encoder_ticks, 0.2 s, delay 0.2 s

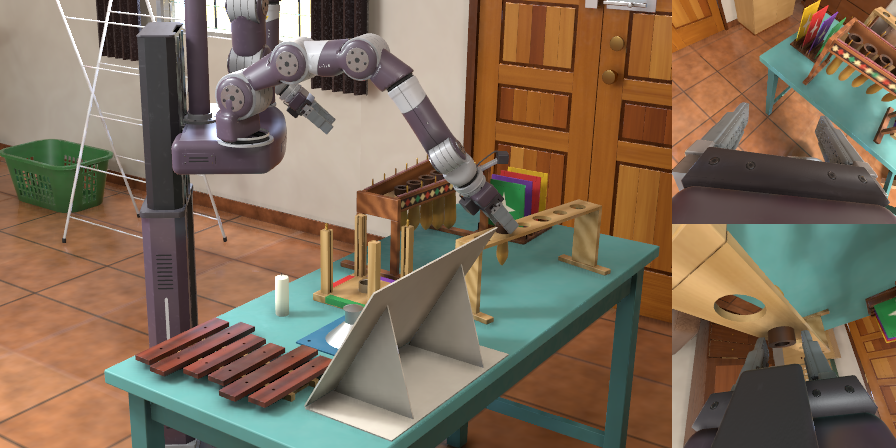R joints 26 57 13 72 81 29 63, 637 -352 188, 63 22 -75, -33 94 1, 48. L joints 74 -7 58 135 104 50 -4, 267 296 259, 75 -9 -65, -9 -99 4, 94. Torso joints 784. Base. Camera 181 -2515 926, 4 95 -32, 100 -4 0
2343,2702,2201,2871,2971,2374,2769,48,2886,1968,2708,3579,3229,2622,1998,94,784,0,0,2048

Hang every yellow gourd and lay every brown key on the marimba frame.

2342,2701,2203,2871,2976,2373,2764,27,2885,1968,2708,3579,3229,2622,1999,94,784,0,0,2048
